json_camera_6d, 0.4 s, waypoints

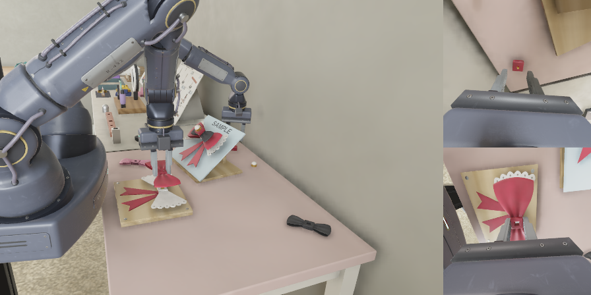R -165 63 875, -5 93 36, 93 -9 36, 25. L 53 -41 1261, -4 87 49, -100 -7 4, 42. Base. Camera 467, 5 -93 -36
{"right": {"position": [-0.165, 0.063, 0.875], "rotation": [-0.370, -0.354, 0.859, 0.928, -0.093, 0.362], "gripper": 0.025}, "left": {"position": [0.053, -0.041, 1.261], "rotation": [-0.071, 0.482, -0.873, -0.997, -0.070, 0.043], "gripper": 0.042}, "base": [0.000, 0.000, 0.000]}

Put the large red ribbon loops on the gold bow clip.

{"right": {"position": [-0.163, 0.068, 0.876], "rotation": [-0.371, -0.354, 0.858, 0.927, -0.094, 0.362], "gripper": 0.000}, "left": {"position": [0.053, -0.041, 1.261], "rotation": [-0.071, 0.483, -0.873, -0.997, -0.070, 0.043], "gripper": 0.042}, "base": [0.000, 0.000, 0.000]}
